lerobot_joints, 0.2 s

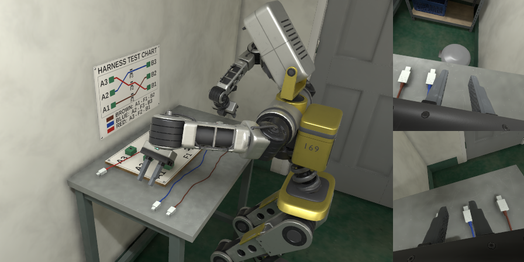R joints 113 33 -127 119 90 -106 -7, 354 -277 82, -4 -71 -70, -100 6 0, 36. L joints 111 48 -126 119 73 -107 -26, 387 346 81, 5 71 -71, 100 -5 1, 36. Torso joints 327. Base. Camera -136 1038 746, 39 -78 -48, -88 -48 6
{"right_j1.pos": 112.5, "right_j2.pos": 33.0, "right_j3.pos": -126.8, "right_j4.pos": 119.2, "right_j5.pos": 90.0, "right_j6.pos": -105.6, "right_j7.pos": -7.3, "right_grip.pos": 33, "left_j1.pos": 110.8, "left_j2.pos": 47.8, "left_j3.pos": -125.7, "left_j4.pos": 118.8, "left_j5.pos": 73.1, "left_j6.pos": -106.6, "left_j7.pos": -25.5, "left_grip.pos": 33, "t1.pos": 326.9, "forward.pos": 0.0, "left.pos": 0.0, "turn_left.pos": 0.0}

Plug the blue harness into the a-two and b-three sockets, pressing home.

{"right_j1.pos": 111.2, "right_j2.pos": 33.0, "right_j3.pos": -128.0, "right_j4.pos": 122.3, "right_j5.pos": 87.6, "right_j6.pos": -104.0, "right_j7.pos": -5.7, "right_grip.pos": 33, "left_j1.pos": 109.5, "left_j2.pos": 51.7, "left_j3.pos": -127.2, "left_j4.pos": 125.5, "left_j5.pos": 72.9, "left_j6.pos": -108.1, "left_j7.pos": -18.9, "left_grip.pos": 33, "t1.pos": 326.6, "forward.pos": -0.1, "left.pos": 0.0, "turn_left.pos": 0.0}
